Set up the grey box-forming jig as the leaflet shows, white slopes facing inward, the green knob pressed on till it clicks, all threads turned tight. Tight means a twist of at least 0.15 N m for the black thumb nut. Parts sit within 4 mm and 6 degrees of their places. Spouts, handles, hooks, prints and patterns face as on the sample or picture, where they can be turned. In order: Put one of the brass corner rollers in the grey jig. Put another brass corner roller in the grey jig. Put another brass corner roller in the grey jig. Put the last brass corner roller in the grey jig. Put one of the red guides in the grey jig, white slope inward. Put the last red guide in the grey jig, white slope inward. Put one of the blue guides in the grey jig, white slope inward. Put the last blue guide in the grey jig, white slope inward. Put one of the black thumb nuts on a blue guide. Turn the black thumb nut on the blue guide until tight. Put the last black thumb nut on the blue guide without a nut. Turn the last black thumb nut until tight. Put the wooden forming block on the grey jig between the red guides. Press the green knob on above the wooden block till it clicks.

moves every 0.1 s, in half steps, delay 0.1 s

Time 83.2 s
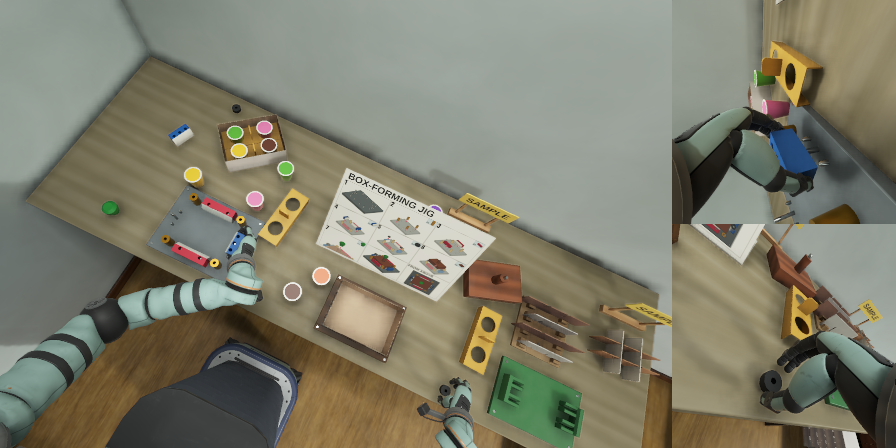C572 R601733207500600500576500565039t513514604i518565606m503565605e571649130 L458725301444578527457500410058t514496604i518425605m504425605e400691251

R498502499 L498508499
R498502499 L498508499
R498504499 L498508499
R498502499 L497508501
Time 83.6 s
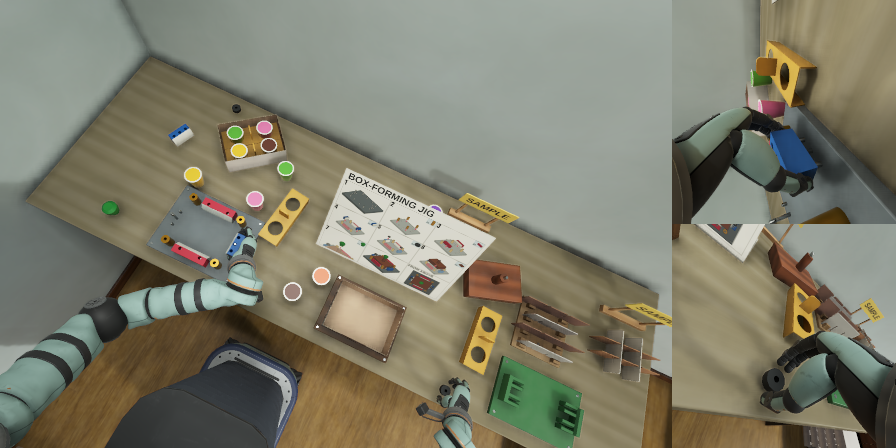C572 R601734207500600500576500565039t513514604i518565606m503565605e570650130 L458728301444578527457500410058t514496604i518425605m504425605e400691251

R497502501 L498508499t499478498
R498502499 L496508498
R498500499 L496508498
L498508499
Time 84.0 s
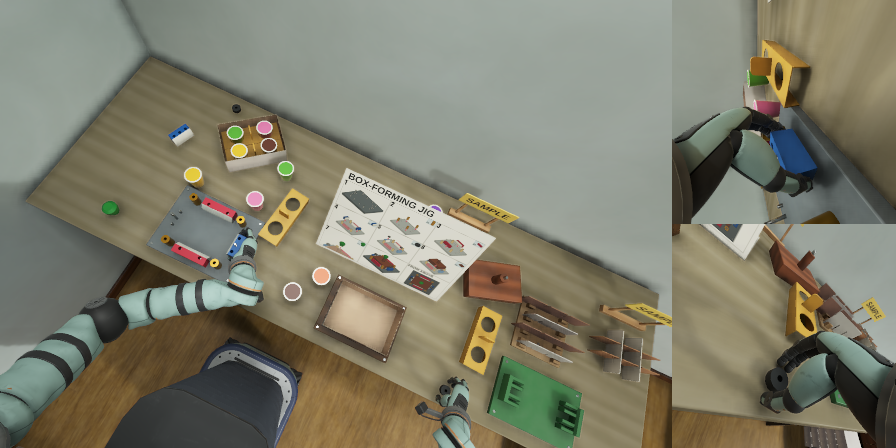C572 R601736207500600500576500565039t513514604i518565606m503565605e570651130 L458730301444578527457500410058t512496604i518425605m504425605e399691251

L498506499
hold
hold
hold
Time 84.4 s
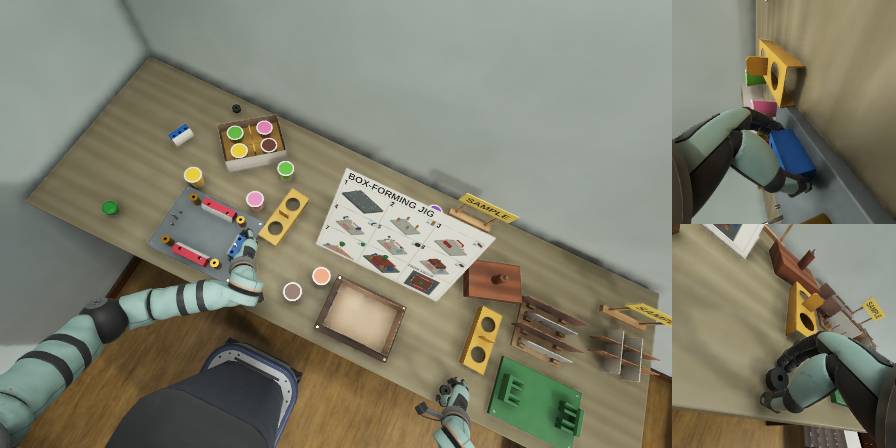C572 R601736207500600500576500565039t513514604i518565606m503565605e570652130 L458731301444578527457501410058t512496604i517425605m503425605e400691251

hold
Lt502478498
R496494500
hold
R498496499
hold
Ri500499500 Lt503479499i500513500
Rt500505500i500494500m500495500 Lt501490500i500506500m500504500
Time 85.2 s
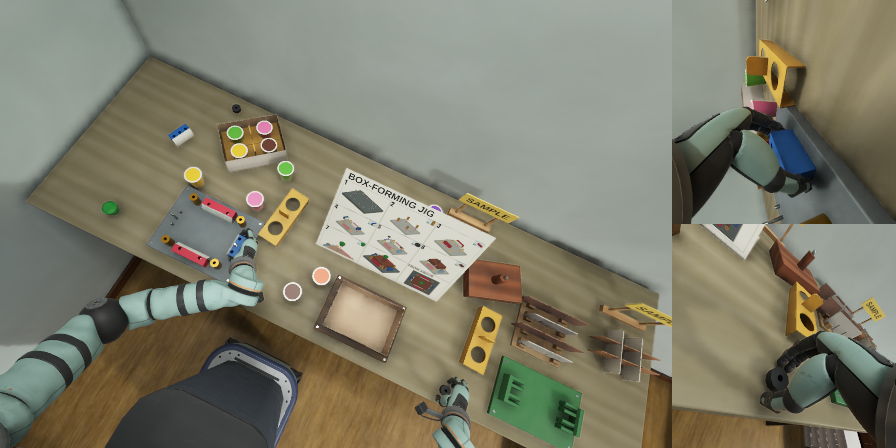C572 R601735207500600500576500565039t513514604i518565606m503565605e570651130 L458731301444578527457501410058t512496604i518425605m503425605e400691251

Lt499500500i500499500m500499500
Ri500494500m500495500 Lt500501500
Rt500504500i500494500m500495500 Lt500501500i500498500m500498500
Rt500504500i500494500m500495500 Lt500502500i500498500m500498500
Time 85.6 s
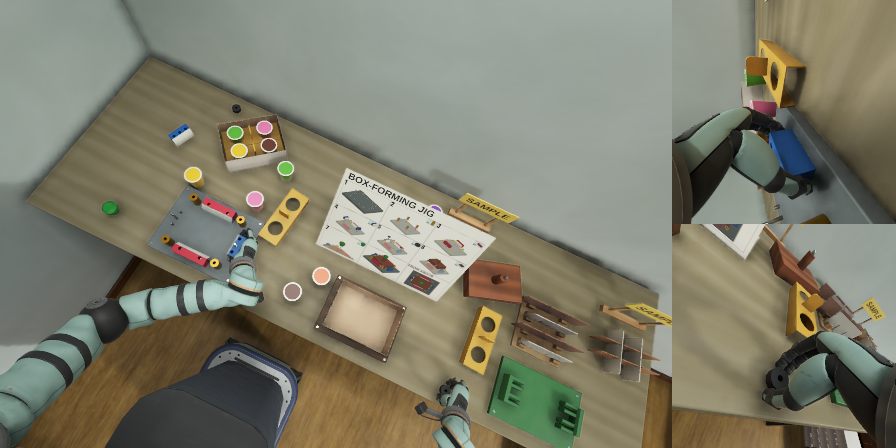C572 R601735207500600500576500565028t513519604i518558606m503559605e570651130 L458731301444578527457500410062t511498604i517424605m503423605e400691251

Rt500504500i500494500m500495500 Lt500503500i500497500m500497500
Rt500499500i500498500m500495500 Lt501506500i500495500m500495500
Rm500495500 Lt501504500i500496500m500497500
Rt500503500i500497499m501500500 Li500498500m500498500
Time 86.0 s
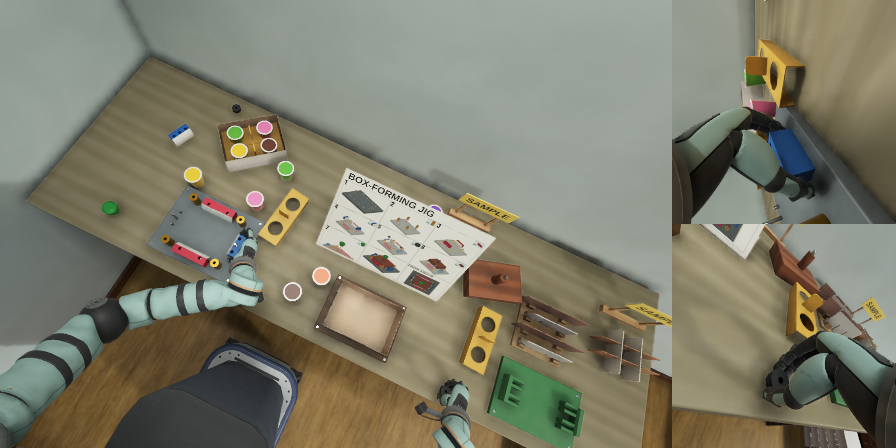C572 R601735207500600500576500565023t513519605i518554606m503554606e570651130 L458731301444578527457500410072t512503604i518419605m503419605e400691251

Rt500511498i499493498m500500499
Rt501517496i499490497m500498499
Rt501518495i499489496m500495498
R496494498t501511497i500492497m500496498 L498494499
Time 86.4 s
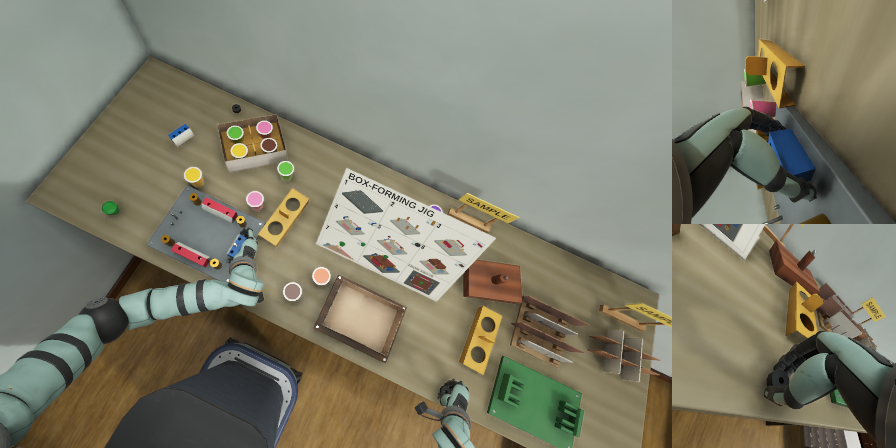C572 R601735207500600500576500565019t513522604i518553605m503555605e570651130 L458731301444578527457500410072t512503604i518418605m503419605e400691251

R496488500 L498488499
R489478503500494500500i500492498 L498480499
R478468509500488500500m500497499 L498472499
R464462517500480500500 L496462498
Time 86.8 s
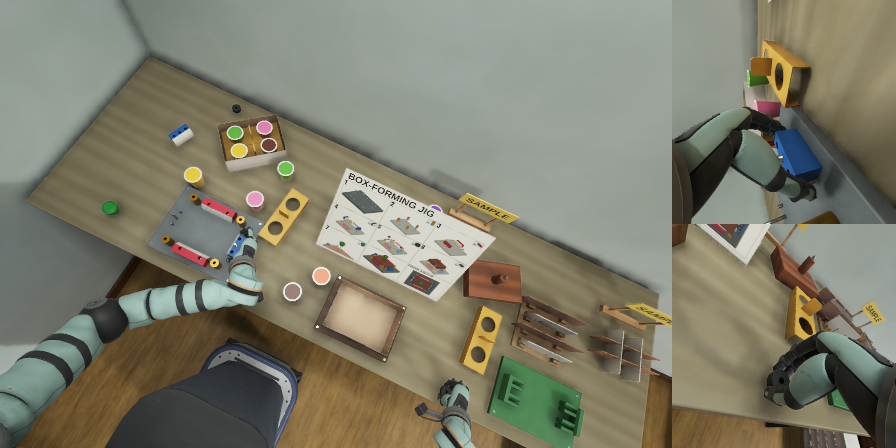C572 R599732208500600500573500568019t512522604i518552605m503555605e571648130 L458728301444578527457500410072t512503604i518418605m503419605e400691251

R450460526500472500500 L496458500
R440458530500466500500 L494456503499496497500e503496506
R436458532500464500500t502512497 L492456507497492492500e503496506
R436460532500462500500t502514497i499491497m501496499 L487456516496486487500e503498504
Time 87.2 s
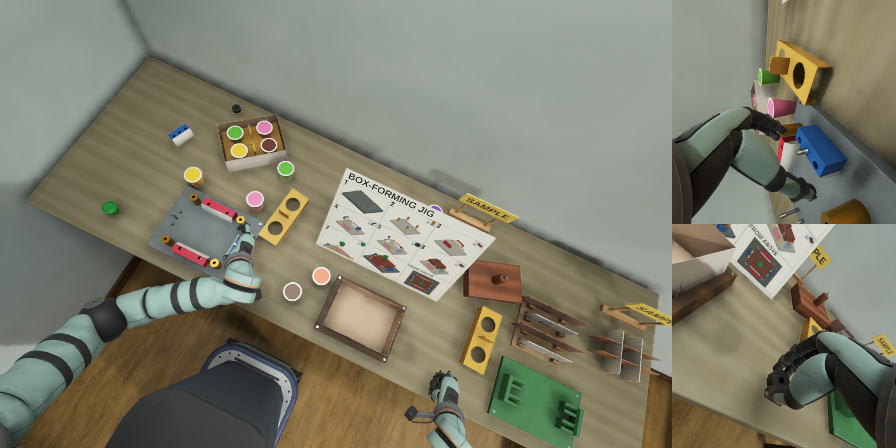C572 R587723214501600500555500584019t512522604i518552605m503555605e572642131 L457719302446580524460501409072t512503604i518418605m503419605e400691252

R433460533500462500500t502515496i499490497m501495499 L482460522494480481500
R433460533502462501500t502516495i499489496 L475464527492478476500
R434460531501462503500m500495498 L472468533493478474500
R433460533499464502500 L468474535495476475500
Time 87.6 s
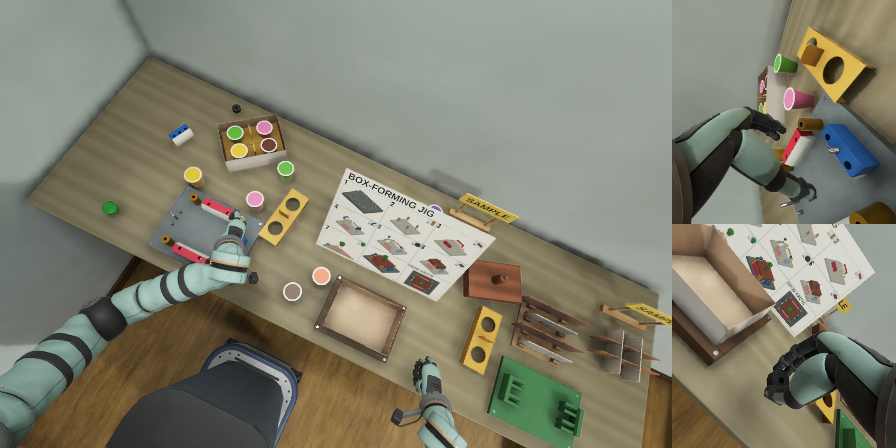C572 R573715222500600500528500596019t513522604i518552605m504555605e574638134 L453711308458590512475501403072t512503604i518418605m503419605e399690252

R433462533500464500500 L467478537495476475500
R433464533500462500500t502513497i499491497 L466480539496476473500
R433466533500462500500t502511497i499492497m500496498 L465480538498476474500e483490511
R432468535499464502500m500497499 L465482538499476475500
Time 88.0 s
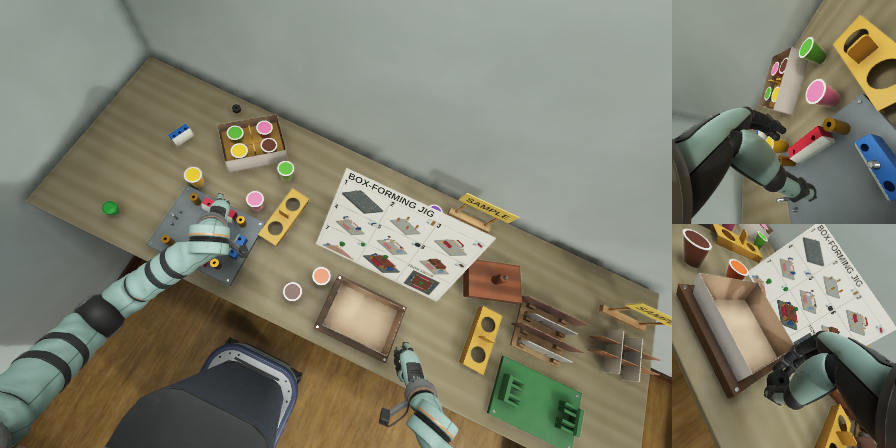C572 R559708230501600500500500600019t513522604i518552605m503554605e575637140 L447708316475597502493500400072t512503604i518418605m503419605e397689254

R431468534501464503500 L465484538502476474500
R431470534502462501500 L466486536502478474500
R430474536500462500500i500492498 L466488536502478474500
R432480535500466500500 L465490538505476473500
